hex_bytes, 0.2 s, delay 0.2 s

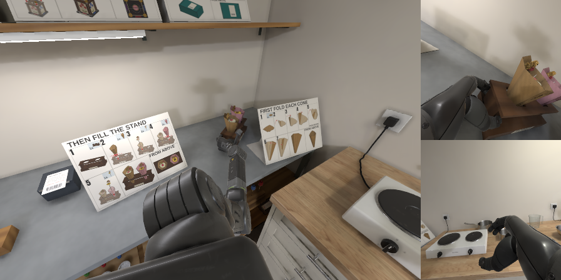R 461 242 -316, 15 58 80, 90 -41 13, 63, tips 15 8 125, 24 85 125, 6 85 125, -10 41 66, -22 39 60. L 103 563 774, 37 41 84, 91 1 -41, 59, tips 15 -12 124, 23 -90 128, 6 -82 126, -10 -43 56, -22 -41 51. Base. Head 75 36. Camera 615, 0 59 81, 100 1 0

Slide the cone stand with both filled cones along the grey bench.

80080080080080080059A80080080080080080080080080080080080080080080081B7FC8387FB8057EF8A3800800800800800800800800800800800800800800800800800800800800
